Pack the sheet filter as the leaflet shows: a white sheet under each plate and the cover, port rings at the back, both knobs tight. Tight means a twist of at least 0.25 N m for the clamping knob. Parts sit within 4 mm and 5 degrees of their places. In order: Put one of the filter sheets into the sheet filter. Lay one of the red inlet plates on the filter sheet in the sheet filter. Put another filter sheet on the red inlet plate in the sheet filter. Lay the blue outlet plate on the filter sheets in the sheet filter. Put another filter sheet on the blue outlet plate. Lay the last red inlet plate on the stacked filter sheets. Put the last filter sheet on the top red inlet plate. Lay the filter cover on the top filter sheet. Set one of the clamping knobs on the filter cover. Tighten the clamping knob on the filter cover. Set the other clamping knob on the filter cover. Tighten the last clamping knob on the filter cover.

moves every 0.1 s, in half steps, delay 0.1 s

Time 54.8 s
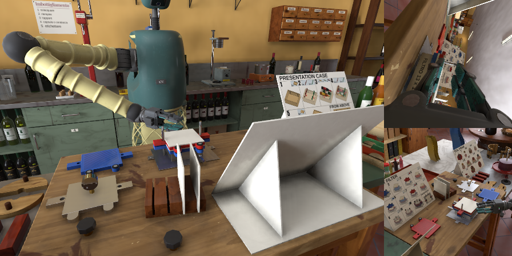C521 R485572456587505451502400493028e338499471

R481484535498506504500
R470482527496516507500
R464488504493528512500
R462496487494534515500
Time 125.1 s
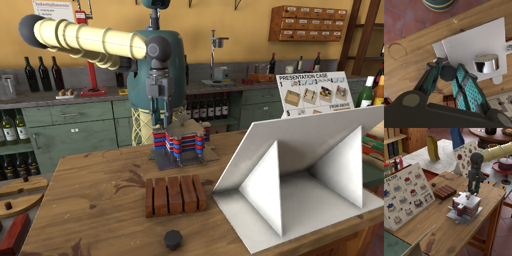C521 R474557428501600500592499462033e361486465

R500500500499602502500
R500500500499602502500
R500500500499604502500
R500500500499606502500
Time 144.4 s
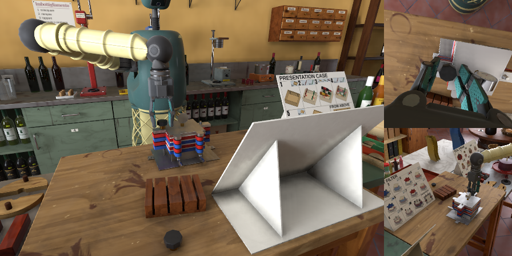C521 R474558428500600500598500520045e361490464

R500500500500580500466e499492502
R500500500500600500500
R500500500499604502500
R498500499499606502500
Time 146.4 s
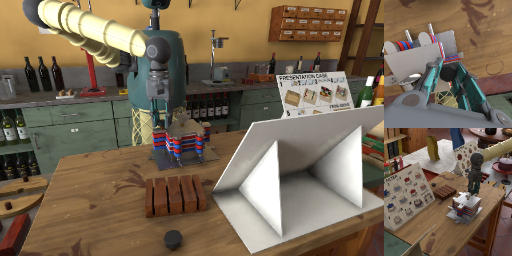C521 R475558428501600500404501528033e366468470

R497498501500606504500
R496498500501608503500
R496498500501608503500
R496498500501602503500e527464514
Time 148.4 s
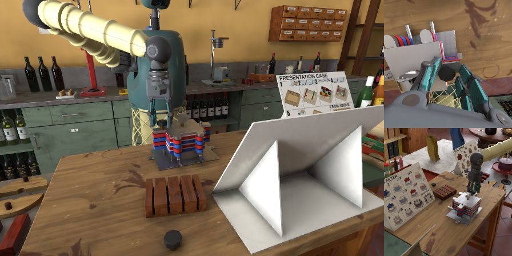C521 R474558428500600500400500498046e366470469

R502498501501396498500
R500502500500394500500
R500500500500394500500e491532491
R502500501502396501500
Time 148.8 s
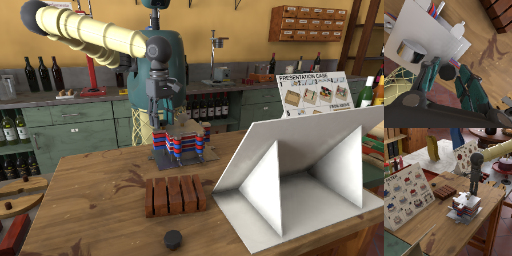C521 R474558428500600500431500427046e364475468

R500500500502396501500
R502500501501394498500
R502500501501394498500
R502500501500396500500
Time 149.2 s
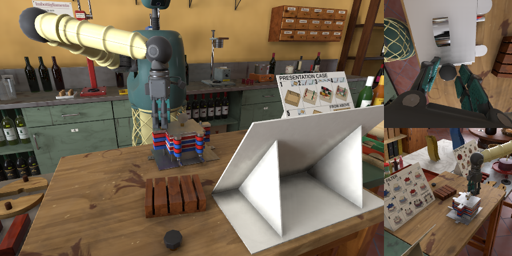C521 R474558428500600500504500400046e362481466

R502500501502396501500
R500500500502396501500e494526495
R500500500500398500500
R499500502500400500500
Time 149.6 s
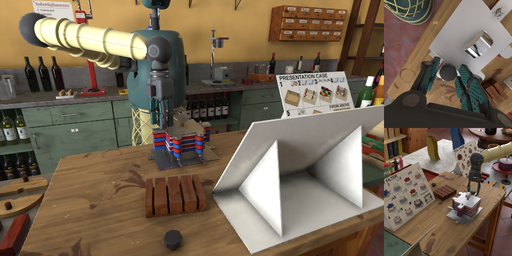C521 R474558428500600500574500432046e361486465

R502498501500400500500
R502500501502400501500
R500500500502400501500
R500500500501400498500e496524495
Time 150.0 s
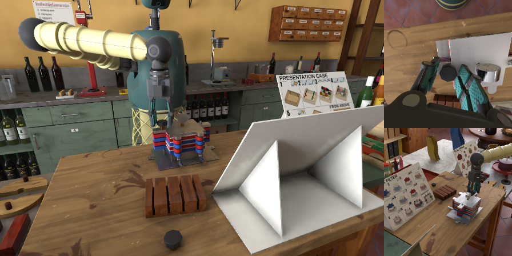C521 R474558428500600500600500502046e360489464

R502500501501400498500
R502500501500416500500
R502500501500454500500
hold
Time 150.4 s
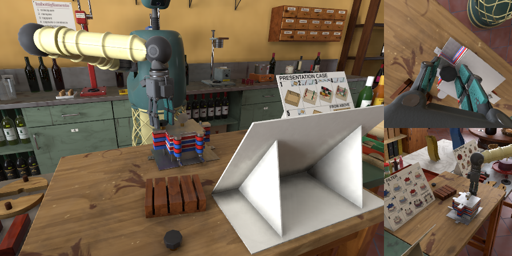C521 R474558428500600500575500567046e360493464

hold
hold
R500500500499496502460
R501500498499498502460
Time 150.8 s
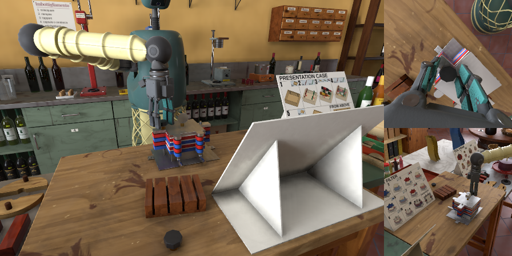C521 R474558428500600500570500571046e360493464

R501500498500536500460
R501500498500578500490
R499500497500598500490e501488503
R499500497498604499490
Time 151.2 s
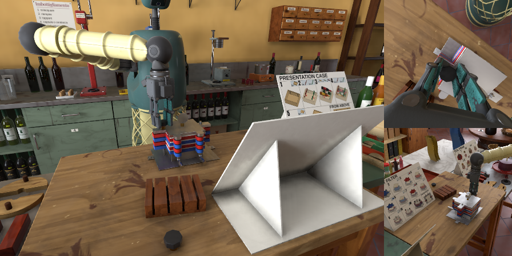C521 R474558428500600500586500550033e360492464

R499500497497604501500
R499500497497604501500
R499500497497604501500e504488502
R499500497497604501500
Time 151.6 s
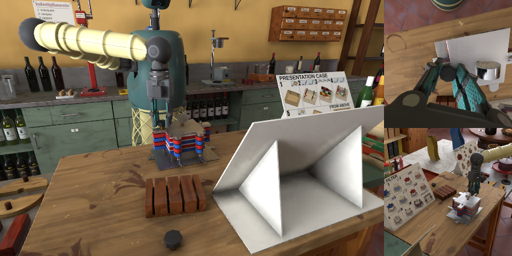C521 R474558428500600501597500476033e361488465

R499500497499604502500
R498500499499604502500
R498500499498604504500
R496500498498604504500
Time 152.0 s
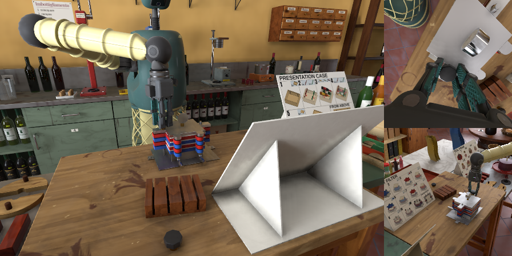C521 R475558428501600500553500415033e361485465

R496500498499604502500
R496500498499604502500e507482504
R496500498499604502500
R496500498499604502500
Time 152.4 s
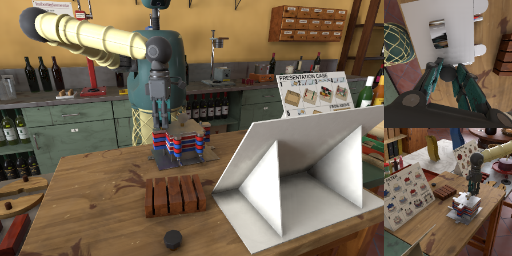C521 R475559428501600500479500402033e362480466

R496500498498604504500
R496500498500604504500
R496500498501604503500
R496500500499604502500e510474507
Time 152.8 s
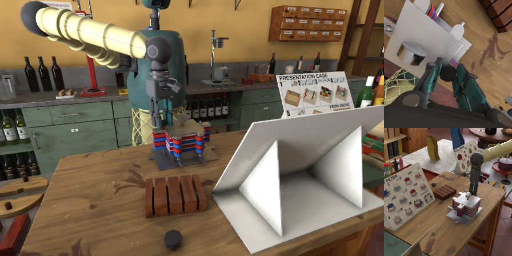C521 R475559428501600500417501445033e364475468

R496500500498604504500
R496500500500602504500
R496500500500592504500
R496500500500578504500
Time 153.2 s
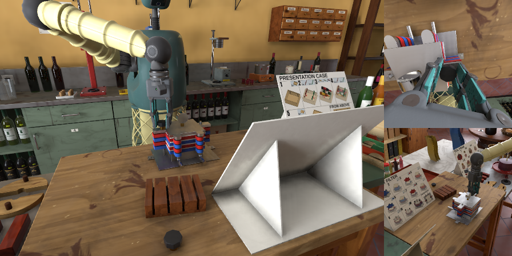C521 R475559428501600500402501518033e366469470

R496498500500564504500e511482506
R496498498501550503500
R496498498501530503500
hold
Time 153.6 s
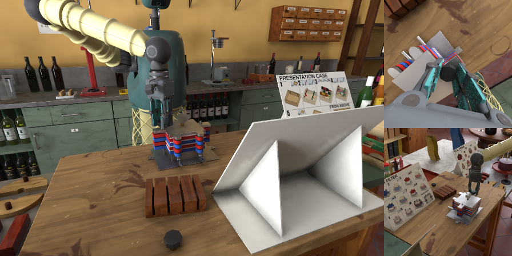C521 R475559428501600500422501562033e367465471

hold
R496498498501546503500
R496498498501584503500
R498498499500566504500
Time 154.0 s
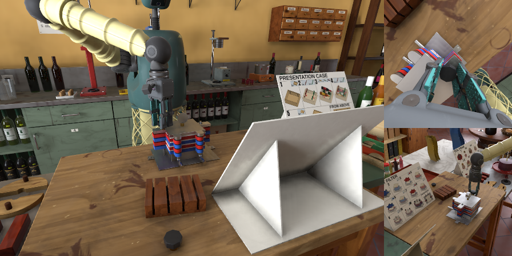C521 R475559428502600500433501574033e368463472

R498498499500530504500
R496498498501512503500
hold
R496498498501508503517
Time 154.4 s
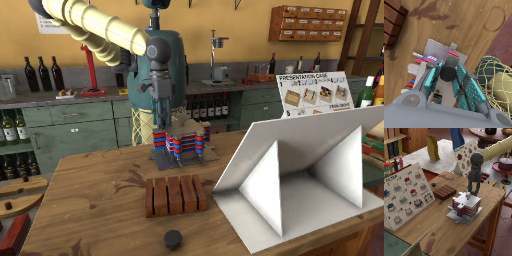C521 R475559428501600499455501589033e370460473

hold
hold
hold
hold
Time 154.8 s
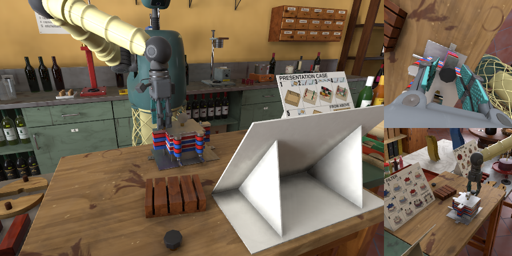C521 R474558427500600500458500591050e370460473

R502500501500500500500
hold
hold
R500478500
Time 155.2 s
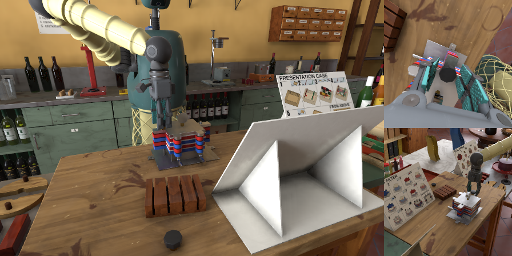C521 R474558427500600500458500591050e371460473

R501452498
R504430488499492497500
R506424476497484494500
R509442457494476490500
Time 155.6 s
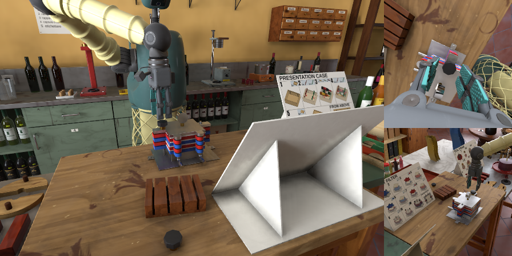C521 R475547426501600499454501589050e370457475

R511470445493468487500
R511494436492464489500
R513504432488466493500
R516514431483466498500
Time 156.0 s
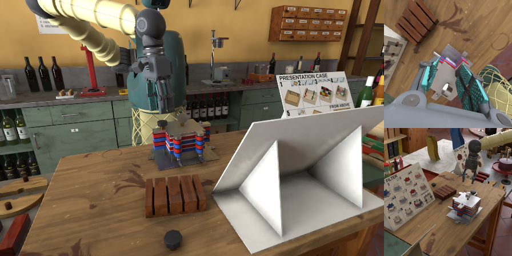C521 R477541413510599495435510575050e367460474

R515522429480468503503
R513530428478468504503
R513530428477468506500
R512530430477470506500
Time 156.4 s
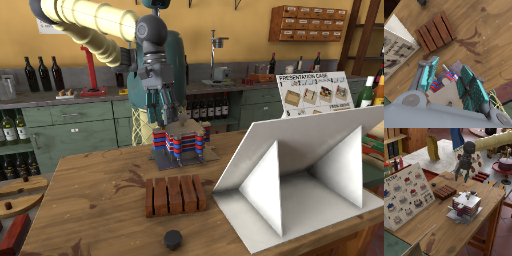C521 R479546397510598483418518555053e372465470

R515528429477470506500
R513530428477470506500
R513530428474470507500
R513532428474468507500
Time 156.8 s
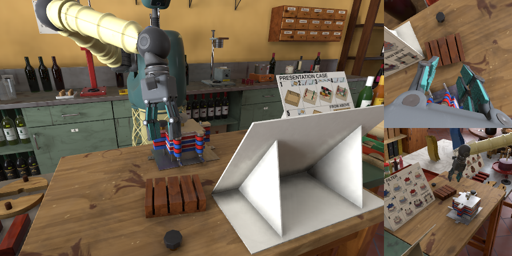C521 R482552382511595470408521532053e379471466

R515528429477468506500
R515530429477470506500
R515530429477470506500
R513530428477468506500
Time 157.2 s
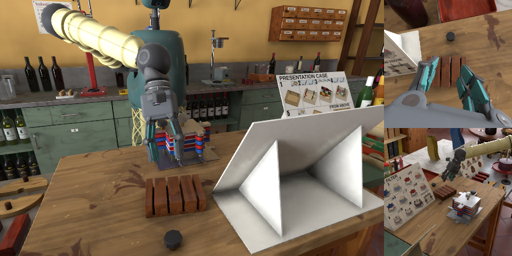C521 R485559366515589457402519506053e384478463

R515528429475468505503
R515528429475470505500
R515528429477470506500
R515528429477468506500
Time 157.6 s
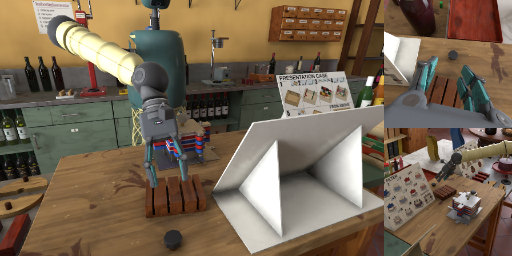C521 R487565350522582447403513480056e389488460

R517530430475468505500
R514528435478472504500
R512522443480476503500
R510516460485482503500
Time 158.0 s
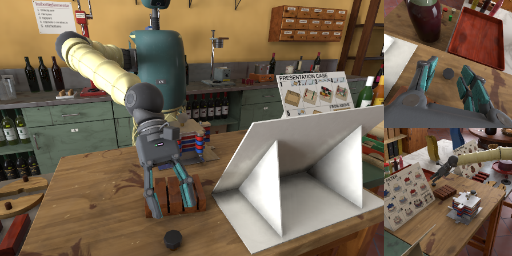C521 R490571335531575441409504458056e394500458

R508510477490488502500
R504504488
hold
R502500501498500499500
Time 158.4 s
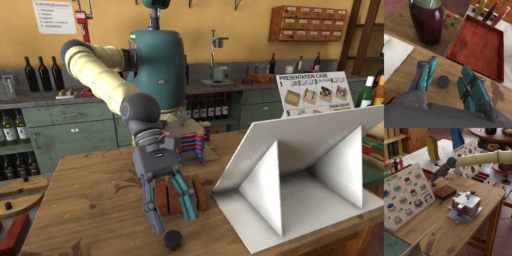C521 R491573330534572439413500451056e397507457

hold
hold
R502514501
R500530500
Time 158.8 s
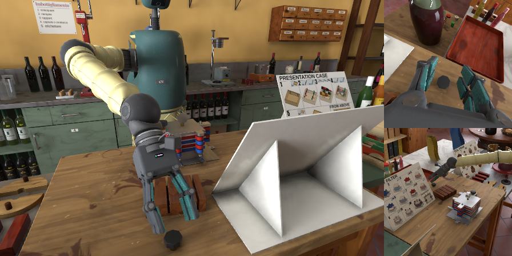C521 R491573330534571439413500451056e397507457

R500540500
R500540500500502500500
R499534502
R499526502
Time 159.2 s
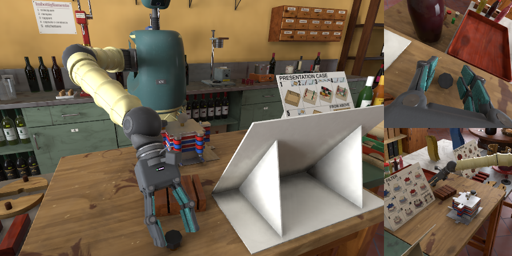C521 R491582330534571439412500452056e398511457

R500514500
hold
hold
R501498503500500500460
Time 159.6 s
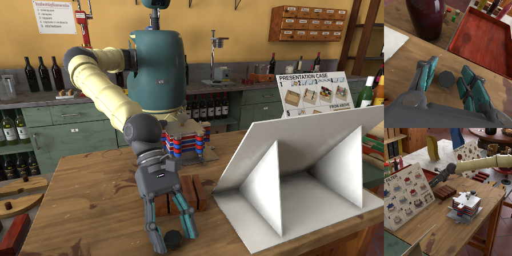C521 R491585330534571439412500452056e399513456

R501498503500500500460
R500498500500500500460
R500498500500500500460
hold
